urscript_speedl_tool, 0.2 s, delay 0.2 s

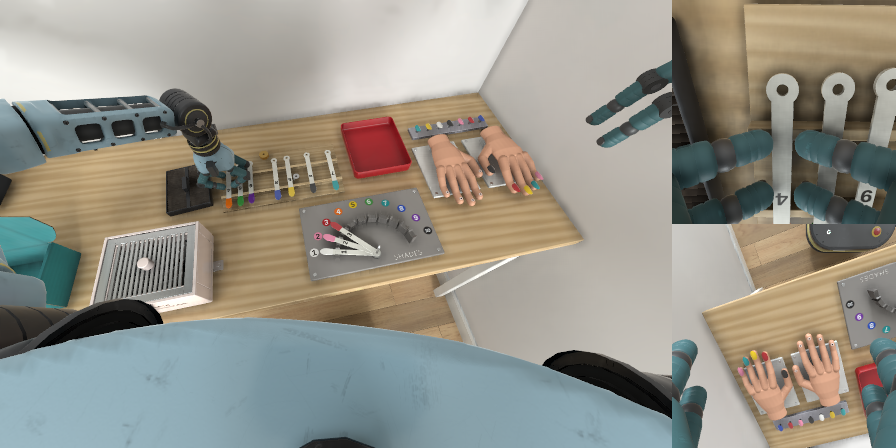R 384 209 229, 0 100 0, -99 0 11, 112, tips 19 -66 131, 19 66 131, -19 66 131, -19 -66 131. L -281 542 396, 0 100 0, 98 0 20, 11, tips 19 14 108, 19 -14 108, -19 -14 109, -19 14 109. Base. Head 6 63. Camera 1372, 0 89 45, 100 0 0

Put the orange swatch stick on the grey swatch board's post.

speedl(in_tool([0.000, 0.000, 0.000, 0.00, 0.00, 0.00]), a=5) # right
rq_move(0) # right
set_thumb([0.000, 0.000, 0.000]) # right
set_index([0.000, 0.000, 0.000]) # right
set_middle([0.000, 0.000, 0.000]) # right
set_ring([0.000, 0.000, 0.000]) # right
speedl(in_tool([0.000, 0.000, 0.000, 0.00, 0.00, 0.00]), a=5) # left
rq_move(248) # left
set_thumb([0.000, 0.000, 0.000]) # left
set_index([0.000, 0.000, 0.000]) # left
set_middle([0.000, 0.000, 0.000]) # left
set_ring([0.000, 0.000, 0.000]) # left
set_base([0.000, 0.000, 0.00])
set_head([0.00, 0.00])
